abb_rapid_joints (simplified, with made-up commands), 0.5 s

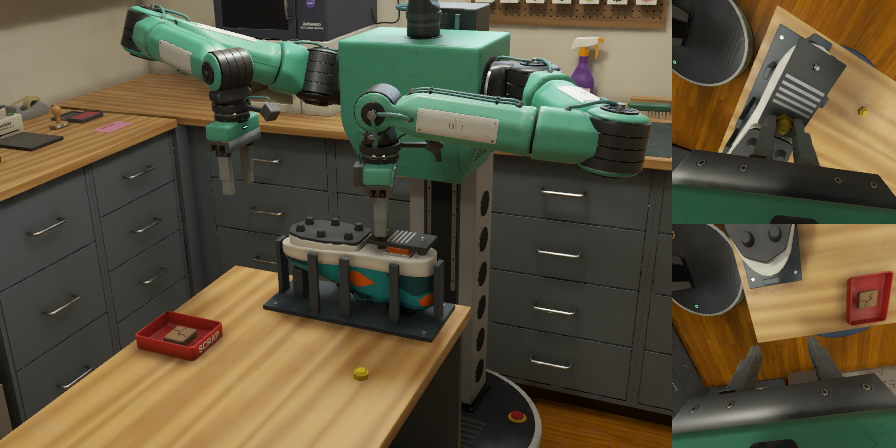R joints 116 40 -106 109 -71 85 -29, 534 -163 1074, 1 1 -100, 100 9 1, 58. L joints 92 36 -83 114 94 -97 9, 507 118 1022, 1 1 -100, 93 36 1, 21. Torso joints 613. Base. Camera 1653 691 1547, -80 -47 -37, -49 87 -4
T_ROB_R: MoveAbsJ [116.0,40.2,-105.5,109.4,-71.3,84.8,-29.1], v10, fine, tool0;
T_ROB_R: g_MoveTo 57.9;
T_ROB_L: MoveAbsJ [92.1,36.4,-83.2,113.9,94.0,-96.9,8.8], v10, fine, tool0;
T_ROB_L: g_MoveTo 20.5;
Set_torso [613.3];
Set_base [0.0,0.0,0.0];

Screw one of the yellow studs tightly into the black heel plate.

T_ROB_R: MoveAbsJ [116.0,40.2,-105.5,109.5,-71.2,84.8,-29.1], v10, fine, tool0;
T_ROB_L: MoveAbsJ [91.4,36.4,-82.0,113.8,93.9,-97.3,-58.4], v10, fine, tool0;
T_ROB_L: g_MoveTo 0.0;
Set_torso [612.2];
Set_base [-0.1,0.0,0.0];
